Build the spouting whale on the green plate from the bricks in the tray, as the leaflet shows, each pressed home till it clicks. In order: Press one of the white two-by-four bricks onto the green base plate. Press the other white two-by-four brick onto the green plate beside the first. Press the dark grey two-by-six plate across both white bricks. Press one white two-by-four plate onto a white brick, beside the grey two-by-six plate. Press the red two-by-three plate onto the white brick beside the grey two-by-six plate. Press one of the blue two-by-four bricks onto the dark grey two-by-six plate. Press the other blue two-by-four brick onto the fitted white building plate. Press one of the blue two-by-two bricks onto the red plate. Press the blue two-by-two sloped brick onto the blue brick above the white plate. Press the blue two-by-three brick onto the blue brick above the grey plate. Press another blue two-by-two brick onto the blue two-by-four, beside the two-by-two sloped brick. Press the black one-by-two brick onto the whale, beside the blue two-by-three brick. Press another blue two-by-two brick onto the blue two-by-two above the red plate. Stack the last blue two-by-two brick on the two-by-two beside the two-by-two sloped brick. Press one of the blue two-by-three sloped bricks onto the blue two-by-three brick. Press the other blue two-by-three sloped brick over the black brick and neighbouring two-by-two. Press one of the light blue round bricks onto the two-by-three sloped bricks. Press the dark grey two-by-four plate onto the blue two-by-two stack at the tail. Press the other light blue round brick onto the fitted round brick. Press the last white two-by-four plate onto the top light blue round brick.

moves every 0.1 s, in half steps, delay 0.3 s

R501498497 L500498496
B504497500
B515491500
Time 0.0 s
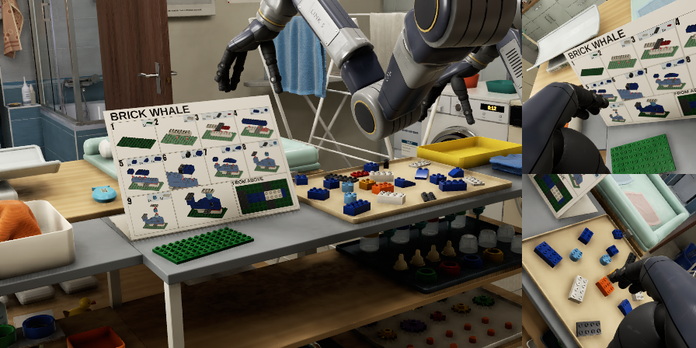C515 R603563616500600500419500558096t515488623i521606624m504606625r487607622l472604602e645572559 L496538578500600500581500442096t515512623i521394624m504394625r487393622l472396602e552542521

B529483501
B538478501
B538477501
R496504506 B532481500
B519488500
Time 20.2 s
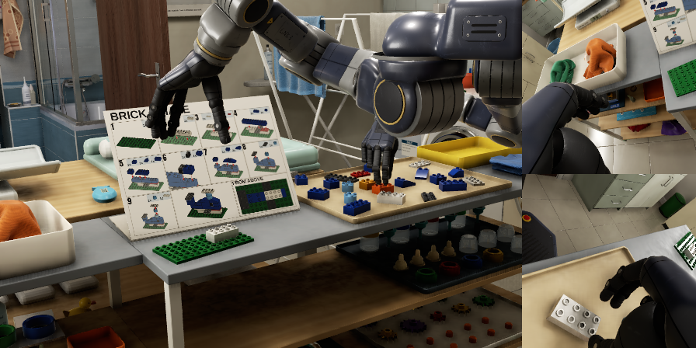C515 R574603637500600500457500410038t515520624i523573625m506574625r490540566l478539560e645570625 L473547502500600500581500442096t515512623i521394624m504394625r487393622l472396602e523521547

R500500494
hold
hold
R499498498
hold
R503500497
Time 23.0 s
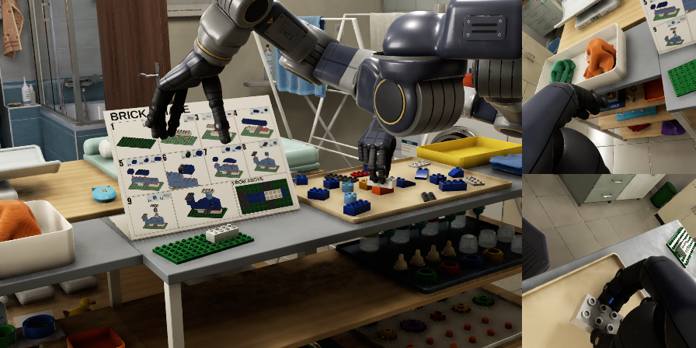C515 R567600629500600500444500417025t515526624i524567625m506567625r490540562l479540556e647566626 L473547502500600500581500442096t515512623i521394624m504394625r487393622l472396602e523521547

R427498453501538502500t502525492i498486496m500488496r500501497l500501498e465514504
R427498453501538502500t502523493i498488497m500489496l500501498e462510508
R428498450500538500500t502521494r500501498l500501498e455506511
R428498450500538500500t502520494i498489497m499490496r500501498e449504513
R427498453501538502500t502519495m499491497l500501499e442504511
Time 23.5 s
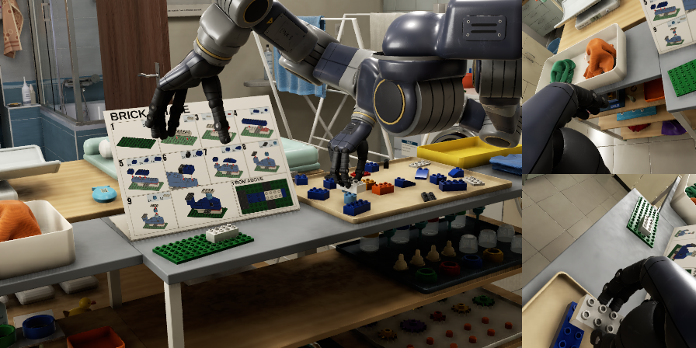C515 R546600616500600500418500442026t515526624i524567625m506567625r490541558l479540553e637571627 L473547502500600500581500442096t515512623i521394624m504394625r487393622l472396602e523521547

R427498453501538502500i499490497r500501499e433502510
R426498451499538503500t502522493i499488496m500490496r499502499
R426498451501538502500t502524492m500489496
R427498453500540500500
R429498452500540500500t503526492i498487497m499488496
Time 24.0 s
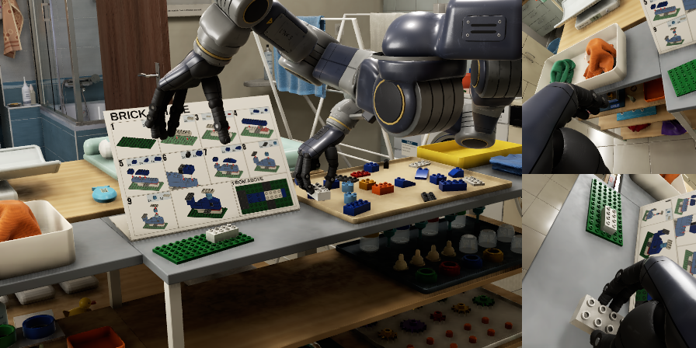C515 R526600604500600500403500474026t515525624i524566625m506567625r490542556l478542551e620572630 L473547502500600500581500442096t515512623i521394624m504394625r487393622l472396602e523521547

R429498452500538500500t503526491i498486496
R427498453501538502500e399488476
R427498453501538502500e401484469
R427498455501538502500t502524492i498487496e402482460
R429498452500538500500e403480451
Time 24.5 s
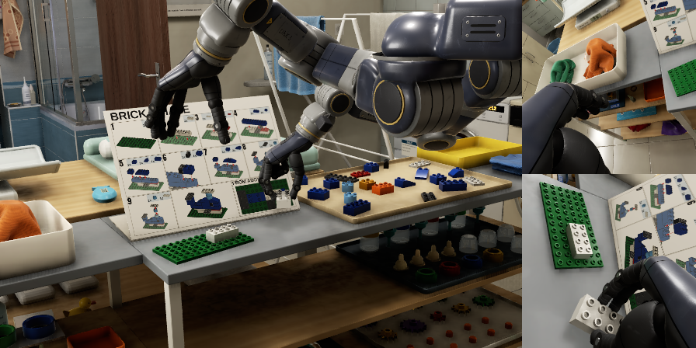C515 R505599591500600500400500510026t515526624i524566625m506567625r490543556l478542551e594571627 L473547502500600500581500442096t515512623i521394624m504394625r487393622l472396602e523521547

R429498452500538500500t502523493m500489496
R427498453501538502500
R427498453501538502500
R429500454501538502500t502522493i499488496m500490496
R434508456501538502500e432468415
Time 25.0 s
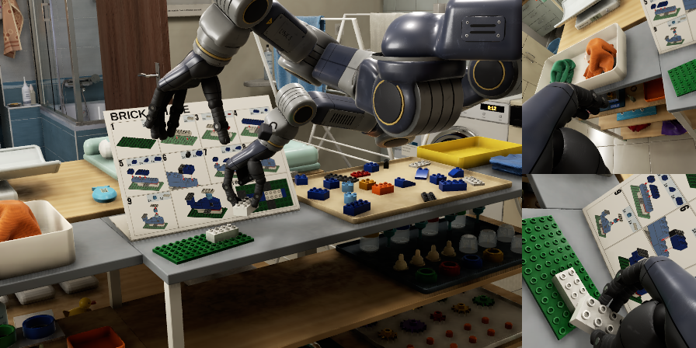C515 R485599579500600500410500544026t515526624i523567625m506567625r490543556l478542551e568565612 L473547502500600500581500442096t515512623i521394624m504394625r487393622l472396602e523521547

R443518462500536500500t502521494
R457524471501528502500t502522493
R469526480501520502500t502523493
R486516490501512502500
Rt503524493i498487497m499489496
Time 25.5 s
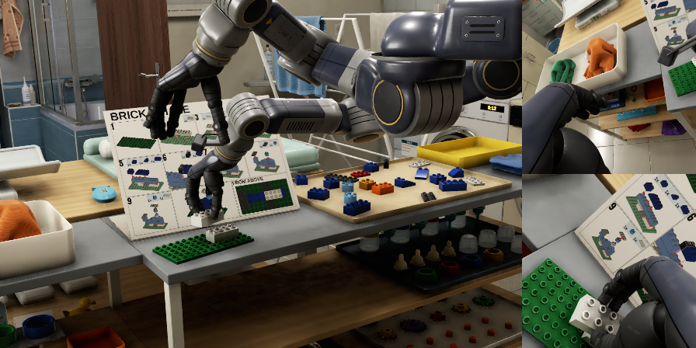C515 R466603567500600500432500574026t515525624i524566625m507567625r490543556l478542551e551558590 L473547502500600500581500442096t515512623i521394624m504394625r487393622l472396602e523521547

R503500503
R503500503i498487496
R503502501t502523493
R501514504500502500500
R503528507500504500500t502522493i499489496m500491496
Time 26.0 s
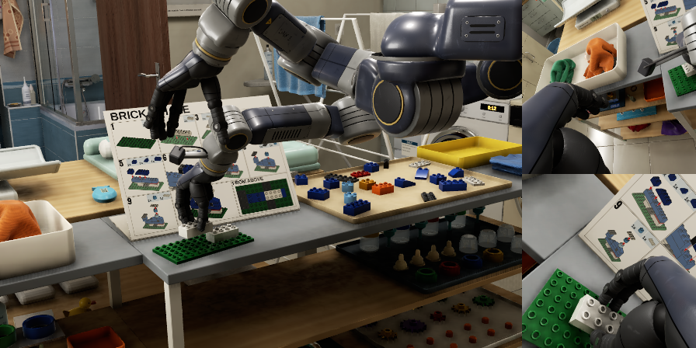C515 R463605566499600500436499577026t515526624i523566626m506567625r490543556l478542551e549558586 L473547502500600500581500442096t515512623i521394624m504394625r487393622l472396602e523521547

R505526507500504500500
R504518505
R505512502t502525492i498487496m499489496
R505508502t503527491i498486496m499488496
Rt503528491i498485496
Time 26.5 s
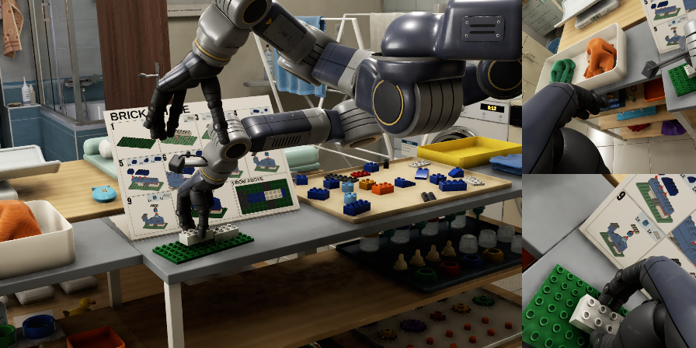C515 R463610567500600500438499579026t515525624i524566625m507567625r490543556l478542551e550560585 L473547502500600500581500442096t515512623i521394624m504394625r487393622l472396602e523521547

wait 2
Rt502526491
Rt502525492i499487496m500489496
R504500500t502524492
R504496500
Rt502523493m499490496
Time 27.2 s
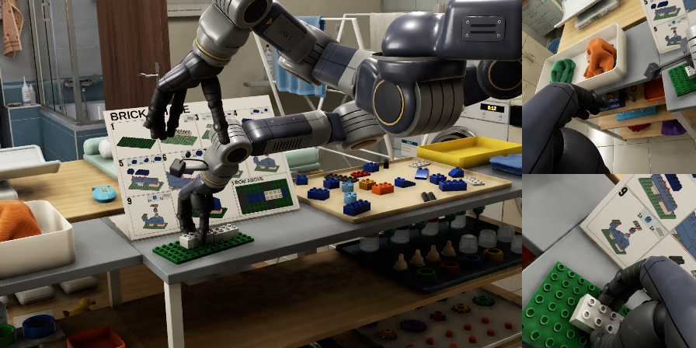C515 R463611567499600500438499578026t515526624i523566625m506567625r490543556l478542551e550561585 L473547502500600500581500442096t515512623i521394624m504394625r487393622l472396602e523521547

R504496499498498501500i498488496
R504500499
R504504499
hold
R502502499
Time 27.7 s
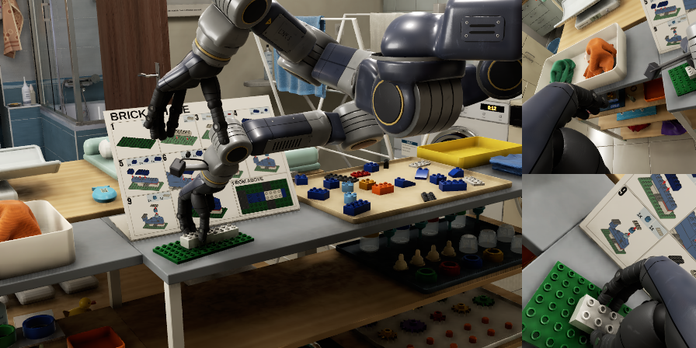C515 R464611567499600500438500578026t515526624i524566625m506567625r490543556l478542551e550561586 L473547502500600500581500442096t515512623i521394624m504394625r487393622l472396602e523521547

Rt503525492i498487496m500489496
hold
Rt504529489i498484495m499487495
R502504499t504533487i498483494m499485494
R502508499t504534487i498482494
R504522500
R504536500
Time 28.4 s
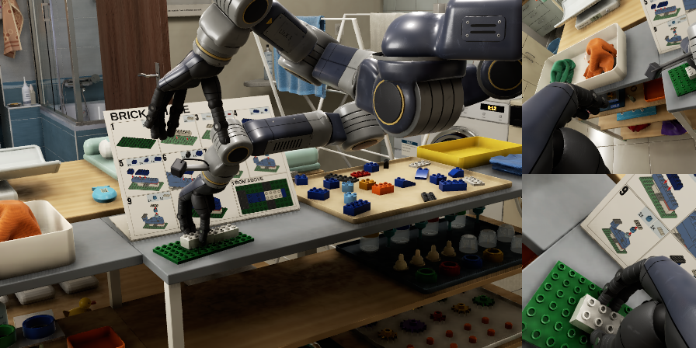C515 R464612567499600500437500578025t515526624i524566625m506567625r490543556l478542551e550561585 L473547502500600500581500442096t515512623i521394624m504394625r487393622l472396602e523521547

R503536501
hold
R503520501
R504510500
R504510499501500497500
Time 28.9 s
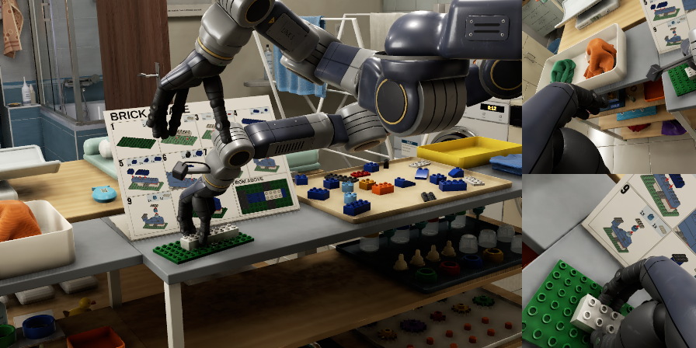C515 R464613567498600500437499578025t515526624i524566625m506566624r490543556l478542551e550562585 L474547502500600500581500442096t515512623i521394624m504394625r487393622l472396602e523521547

hold
R504510499
Ri497483495m499484494
Rt503526491i498487496m499488495
R503508501t501509498i499495499m500496499
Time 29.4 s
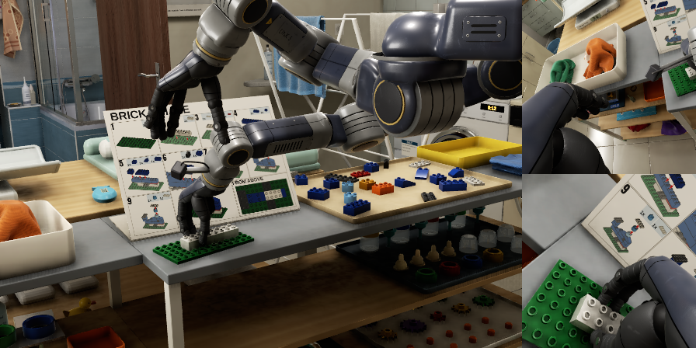C515 R464613567499600500437499578025t515526624i524566625m506566625r490543556l478542551e550562585 L473547502500600500581500442096t515512623i521394624m504394625r487393622l472396602e523521547

R504506500t500499500i501501500m501501500
R504502500t500498500i501502500m501502500
R504500499t500497500i500503500m500503500
R502498499t500496500i500504500m500504500
R503490501t500496500i500505500m500505500r500498504l501498502e497490503
R503466501t500498500i500503500m500503500l501497503e495482508
R503448501r500498507l500499504e495478510
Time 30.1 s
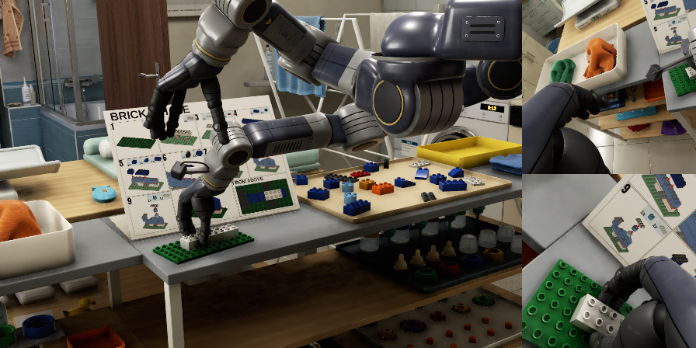C515 R464613567499600500437500578032t515522624i524569625m506569625r490543556l478542551e550562585 L473547502500600500581500442096t515512623i521394624m504394625r487393622l472396602e523521547

R503460501r500500504l500499503
Rr500500503
Ri500501500r500500502l501500502
Rr500500502l501500502
Rr500500502
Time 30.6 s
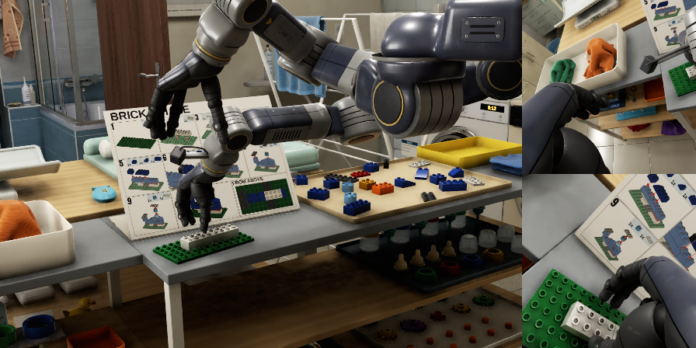C515 R464605567499600500437499578038t514520624i524573625m506573625r490541562l478539555e549558587 L473547502500600500581500442096t515512623i521394624m504394625r487393622l472396602e523521547

Rr500500502l500500502
R504498500
R505498502r500499501l500500502
hold
hold
hold
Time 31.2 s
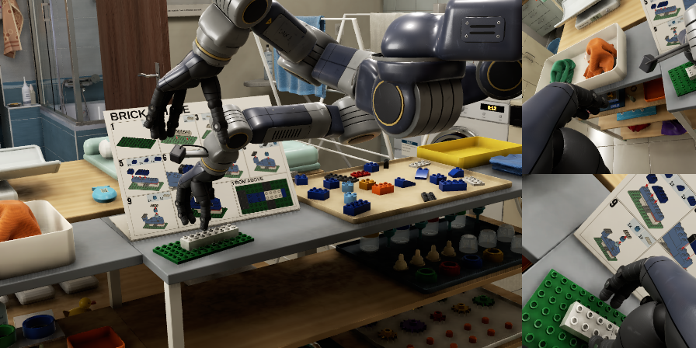C515 R464605567499600500437500578039t514520624i524574625m506573625r490541566l478539559e549558587 L473547502500600500581500442096t515512623i521394624m504394625r487393622l472396602e523521547

Ri499501501
Rt500493501i498509502m499492496
Rt501481502i496519502m499479480
Rt501473500i494527499m499472461
Rt501475498i495522497m500480456
Ri498513497m501492472
Ri497505498m501498490
Rm501500496
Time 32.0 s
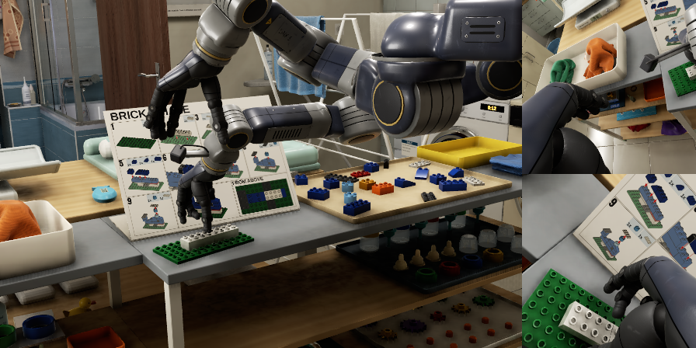C515 R464605567499600500437500578059t515498626i519597626m505547596r490540566l478539560e549558587 L473547502500600500581500442096t515512623i521394624m504394625r487393622l472396602e523521547

hold
R518500508498504501500t499512501i499493501
R546500519498508501500t499516500i499488501
R572498533500516500500t500515498i500489500
R591498543500522500500t500511493i500494499
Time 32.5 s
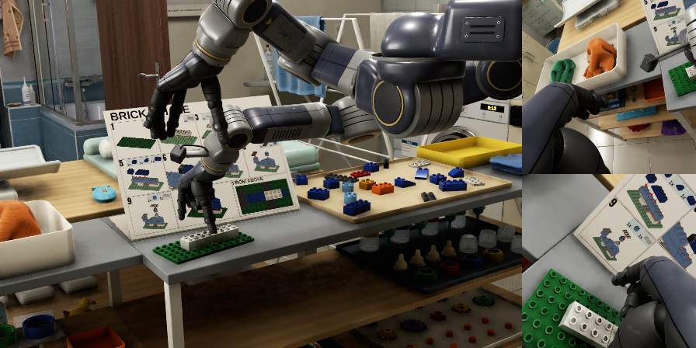C515 R464605568499600500438500578070t516488623i515603625m506544575r490540566l478539560e550559588 L473547502500600500581500442096t515512623i521394624m504394625r487393622l472396602e523521547

R598500551500526500500t501512486i500493490e547534557
R599500555499528498500t501510485i501489483e551530556
R598500557499528498500t501511489i501489483e553530551
R596500562501528497500t501511495i501491490e558530547
R594500567501528497500t500508498i501490497e561530543
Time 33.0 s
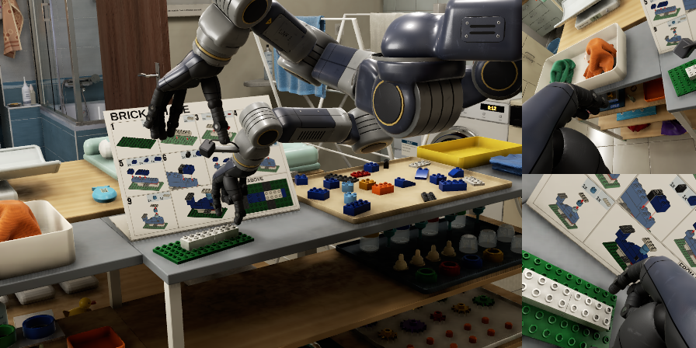C515 R488605580498600499455500589034t516514612i515582617m507544574r490540566l478539560e562568603 L473547502500600500581500442096t515512623i521394624m504394625r487393622l472396602e523521547

R591500571499528498500i501489500e564526540
R588500574499528498500t500501500i501495500e563502553
R584500577499528498500t500499500i500496500e560468569
R580500581499530498500t500499500e565460570
R577500585499530498500t500502500e570470555
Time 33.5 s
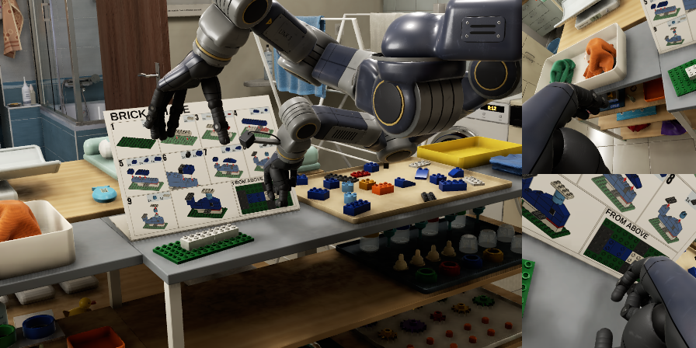C515 R510605596498600499477501597017t516524606i517568608m507544574r490540566l478539560e579574616 L473547502500600500581500442096t515512623i521394624m504394625r487393622l472396602e523521547

R571500587499528498500t501504500e571470548
R566500591499526498500t500501500i500499500e570454549
R563498594499528498500t501502499i501497499m500500499r500500499l501500499e567438548
R559498595499528498500t500502500i500501500m499500500r500500501l501500500e563428543
R554498597500528500500t500502499i500498499r500501500e558440530
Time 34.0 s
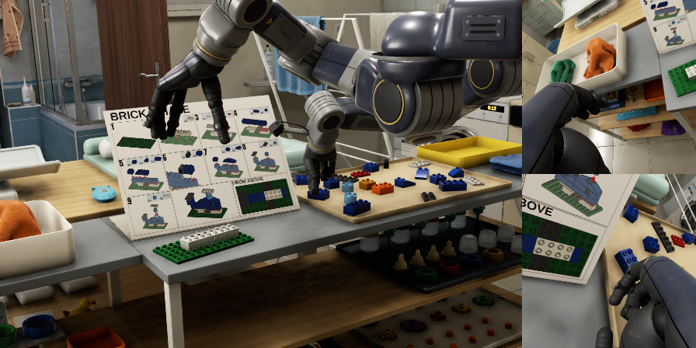C515 R531606618498600498504502600014t517526606i517566608m507544574r490540566l478539560e599564632 L473547502500600500581500442096t515512623i521394624m504394625r487393622l472396602e523521547

R548498599500528500500t500501500i499502500m500500501r500500501e553466516
R542498602500528500500e545486507
R539498603500528500500e533492503
R535498604500526500500e522490502
R531500606502526499500e510490503
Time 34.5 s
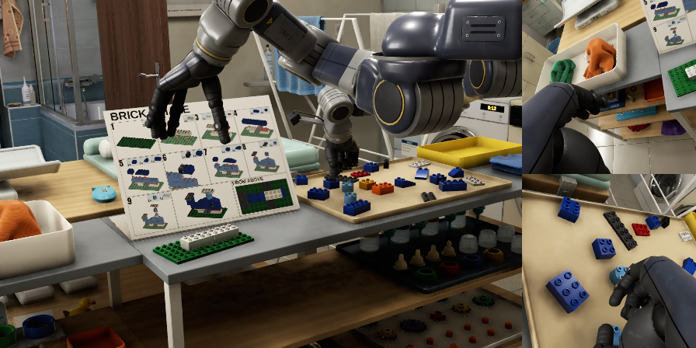C515 R547606648498600498532503595012t517528606i517566607m506543574r490540566l479539560e615552639 L473547502500600500581500442096t515512623i521394624m504394625r487393622l472396602e523521547

R526500603502528499500e494492502
R523502602500528500500e484492502
R517506592500524500500
R512512572502518499500
R506514545503512501500
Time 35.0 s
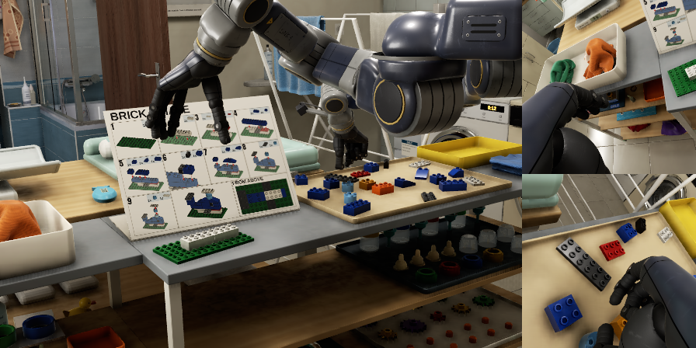C515 R554606675498600497553503584012t517528606i517566607m506544574r490540566l479539560e617549640 L473547502500600500581500442096t515512623i521394624m504394625r487393622l472396602e523521547

R503508518
hold
hold
hold
hold
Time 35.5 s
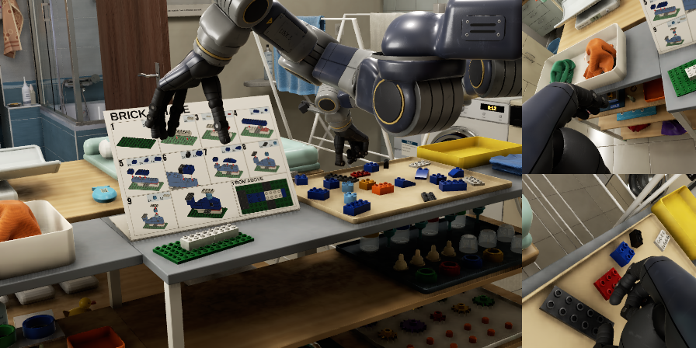C515 R557609689498600497563503577012t517528606i517567607m506544575r490540566l479539560e614550639 L473547502500600500581500442096t515512623i521394624m504394625r487393622l472396602e523521547

R499498496
R498496494
R498496494
hold
hold
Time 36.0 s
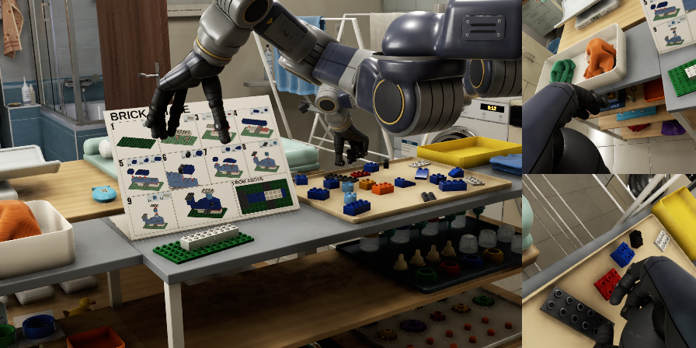C515 R556609689498600498563503577012t517528606i517567607m506544575r490540566l479539560e613550639 L473547502500600500581500442096t515512623i521394624m504394625r487393622l472396602e523521547

hold
R490514508499500498500
R482532515
R484540508
R494536500502500499500
R501526497
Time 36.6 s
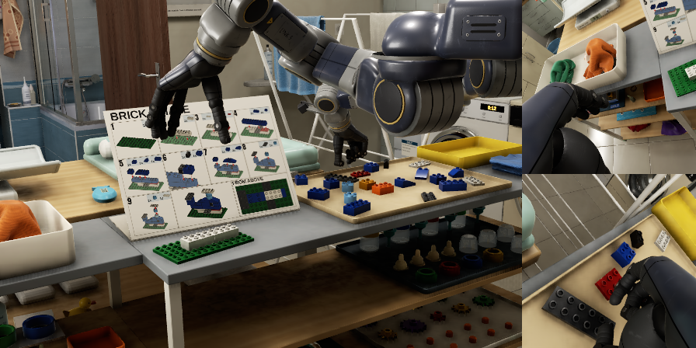C515 R555611690498600497563503577012t517528606i517567607m506544575r490540566l479539560e609551639 L473547502500600500581500442096t515512623i521394624m504394625r487393622l472396602e523521547

R503514497
Re496496501
Ri500500501
hold
hold
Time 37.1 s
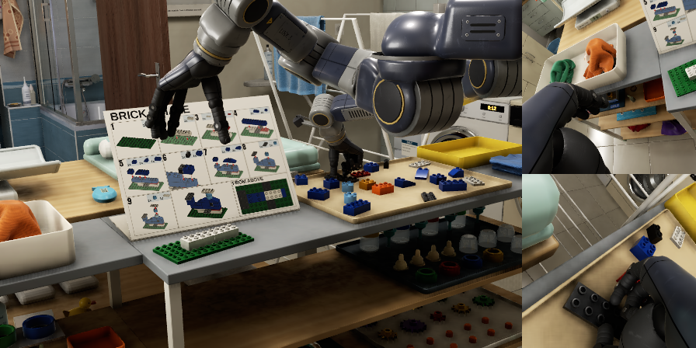C515 R554618691499600498563502577012t517528606i517566607m506544575r490540566l479539560e608554638 L473547502500600500581500442096t515512623i521394624m504394625r487393622l472396602e523521547

Rt500504501i500496501
hold
Rt500504500i500496500
Rt500498499i500495500
Rt500499499i500499500
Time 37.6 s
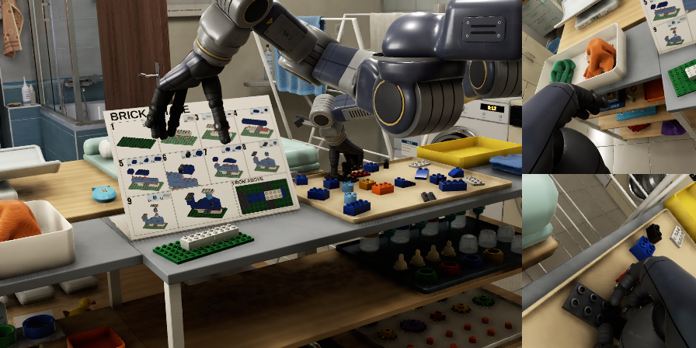C515 R554618691499600498563502577008t517530607i518563608m506544574r490540566l479539560e608553638 L473547502500600500581500442096t515512623i521394624m504394625r487393622l472396602e523521547

Rt501503498i501497499m500500498r500500498l500500499
R499502496t501507497i501495497m500500497r500500497l500500497
Rt501508497i501494497m500500497l501500497
Ri501492497m500500497r500500497
Rm500500497r500500497l501501497
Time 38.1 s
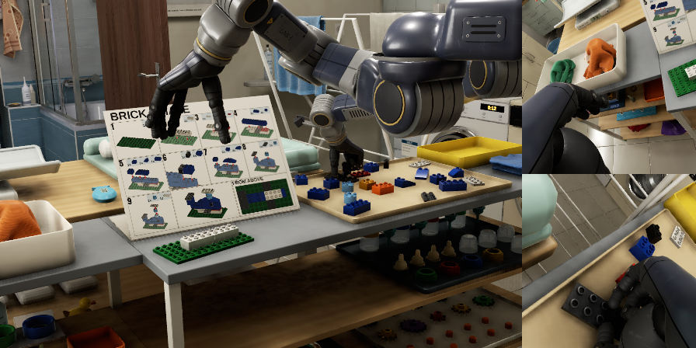C515 R554618691499600498564502577008t517530606i518562607m506544572r490540564l479539558e608553638 L473547502500600500581500442096t515512623i521394624m504394625r487393622l472396602e523521547

Rm500500497
Rt501507497m500500497r500500497
Rm500500497r500500497l500500498
R499500498
R499494498m500500497r500501497l500500498
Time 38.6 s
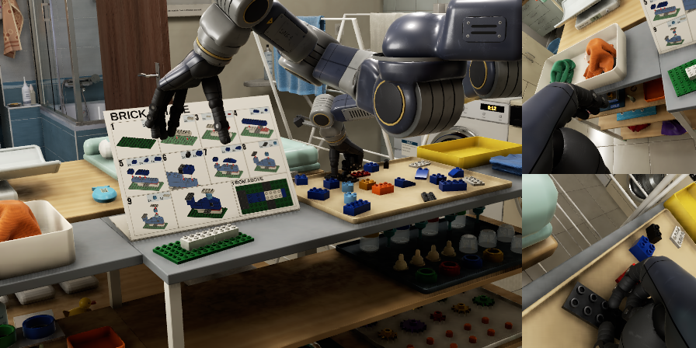C515 R554618691499600498563502577007t517531606i518562608m507544568r490540561l479540555e608553638 L473547502500600500581500442096t515512623i521394624m504394625r487393622l472396602e523521547

R499478498
R501454497t501506497i501493497m500500497l500501499
R501446485500494500500t501503498i501496498m500501498r500501499l500501499
R499454464500484500500m500501499r499502499
R497466448500476500500m500501501r499502500l500501500
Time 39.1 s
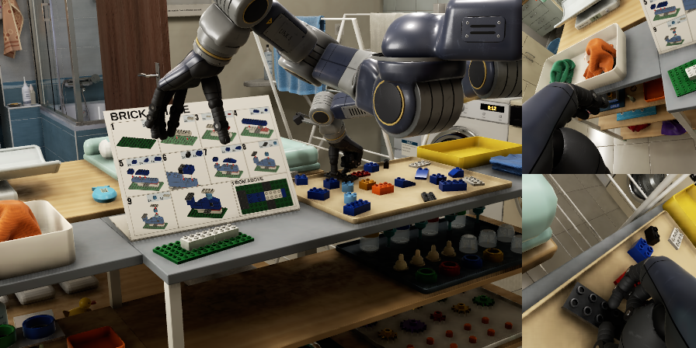C515 R553614691499600498563502577007t517530607i518562608m507544564r490541557l479540552e608551639 L473547503500600500581500442096t515512623i521394624m504394625r487393622l472396602e523521547

R496476437500468500500t500503498e542488504
R494486432500462500500
R492494428500462500500
R490498427498462501500
R488498428498462501500r500500501l501499501
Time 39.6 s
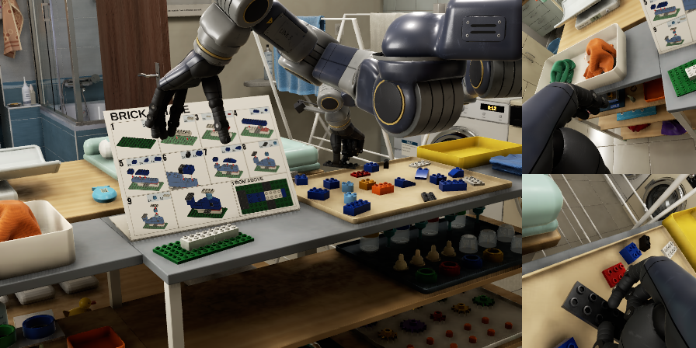C515 R552606678499600498542502591008t517531607i518562608m507545564r490543557l478542552e619548640 L473547502500600500581500442096t515512623i521394624m504394625r487393622l472396602e523521547

R486498428500462500500m500499501e519498499
R484498429500462500500e511494500
R480498430500460500500e506496500
R480498430500462500500e500498500
R478498431498462501500e498498501
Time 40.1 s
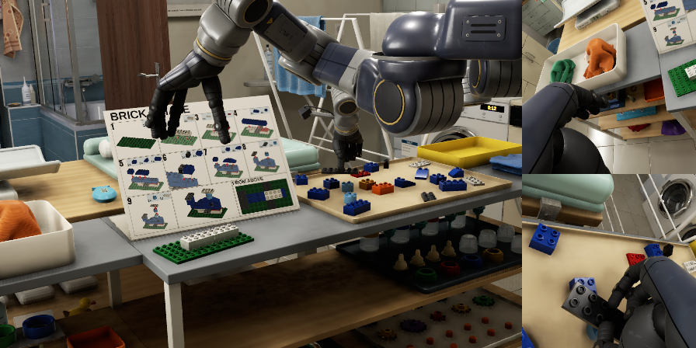C515 R548605658500600498507502600007t517531607i518562608m507544565r490542558l479541553e625549639 L473547502500600500581500442096t515512623i521394624m504394625r487393622l472396602e523521547

R477498432498462501500e496498501
R475498433500462500500e490498502
R473498433500462500500e484498502
R471498434500462500500e482498503
R469498435500460500500e479498501
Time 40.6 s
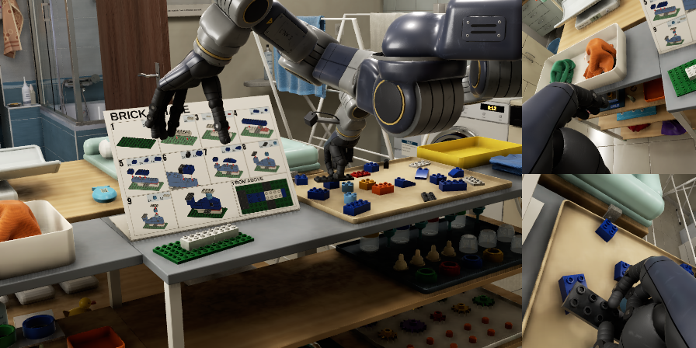C515 R541605638501600498468502595007t517531607i518562608m507544565r490542558l479541553e625548639 L473547502500600500581500442096t515512623i521394624m504394625r487393622l472396602e523521547

R467498435500460500500e475498501
R465498436498462501500e473498502
R462498439498462501500e468498501
R460498440500462500500e464498501
R459498441501462502500e461498498
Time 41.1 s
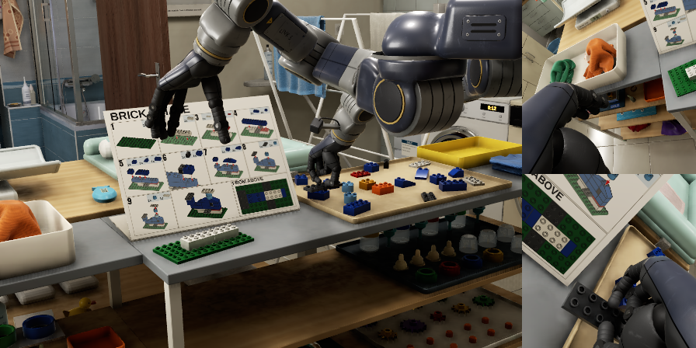C515 R533605623502600498439502579007t517531607i518562608m507544565r490542558l479541553e618547640 L473547502500600500581500442096t515512623i521394624m504394625r487393622l472396602e523521547

R457498443501462502500e461496498
R456498446498462501500e460496496
R454498445498462501500e457496495
R452498447501462502500e455492493
R451498448500462500500
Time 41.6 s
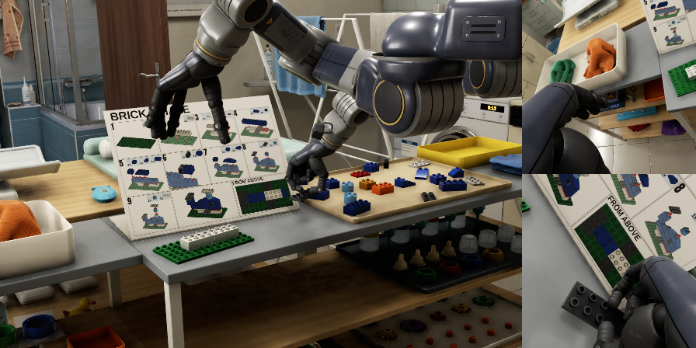C515 R521605608502600499414503552007t517531607i518562608m507544565r490542558l479541553e608546640 L473547502500600500581500442096t515512623i521394624m504394625r487393622l472396602e523521547

R449498451500462500500i501495497
R448498453499462503500
R446498454499462503500
R446496454500462500500i501495498e449492483
R445496456500462500500r500500499e448488481
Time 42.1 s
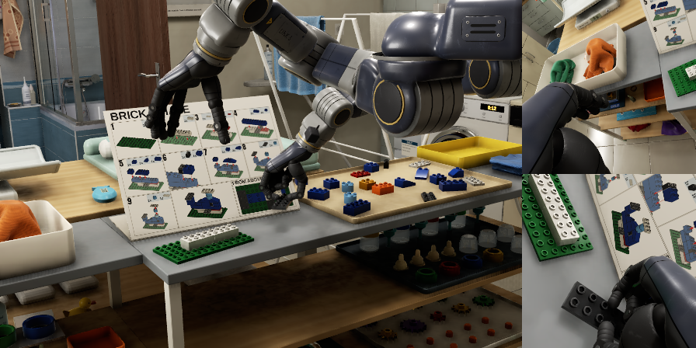C515 R507605594502600500402502518007t517531607i518562608m507544565r490542558l479541553e595545637 L473547502500600500581500442096t515512623i521394624m504394625r487393622l472396602e523521547

R444498459501462502500e449490478
R443500462499462503500
R441498462498462501500t500504498m500501499l500501499
R442500464500460500500i501494497
R442502464501460502500t500505497i501493496m500501498r500501499l500501499
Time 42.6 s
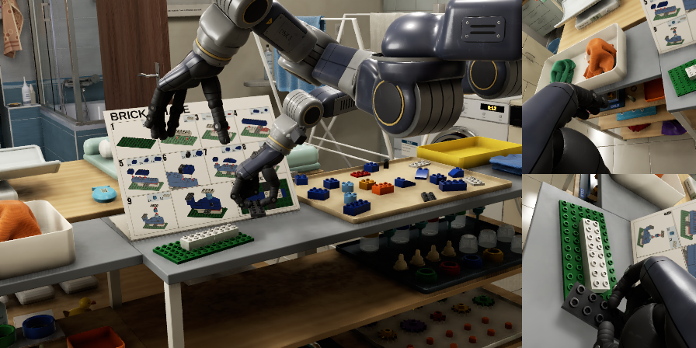C515 R490605582502600500402502478007t517531607i518562608m507544565r490542558l479541553e581543631 L473547502500600500581500442096t515512623i521394624m504394625r487393622l472396602e523521547

R445504467501462502500t500506497i501492496r500501499
R450506474501462502500t500507497l500500499
R458510479501464502500r500500499
R466512483501470502500
R479510489501480502500t501507496
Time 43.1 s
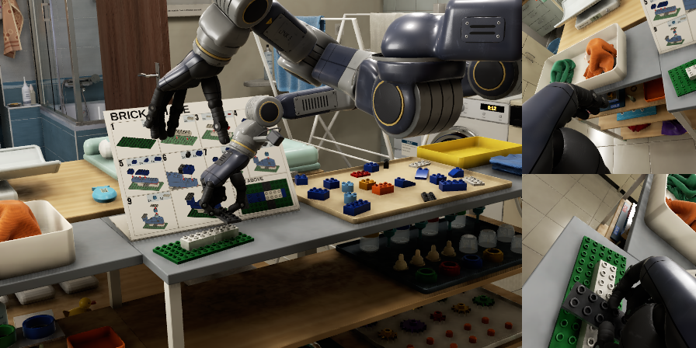C515 R474606574502600501416502445008t517531607i518562608m507545563r490543557l478542551e567548620 L473547502500600500581500442096t515512623i521394624m504394625r487393622l472396602e523521547

R493504494
R500500500t500506497i501493497
Rt500503498i501495498e497494499
Rt500502498i501496498l501500501
Rm500499501r500500501
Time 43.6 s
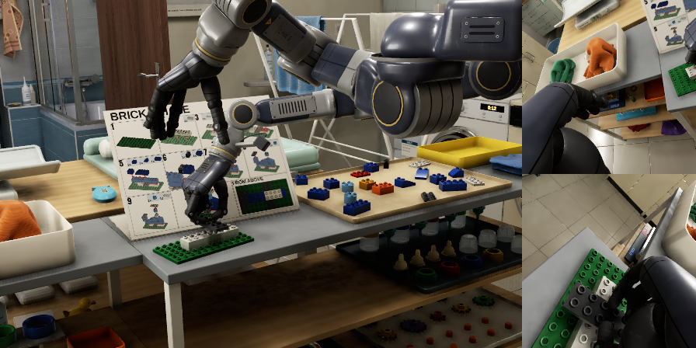C515 R470608572502600501424502435008t517531607i518562608m507545563r490543556l478542551e561551613 L473547502500600500581500442096t515512623i521394624m504394625r487393622l472396602e523521547

hold
Rm500500502r500499501
hold
R506498500
hold
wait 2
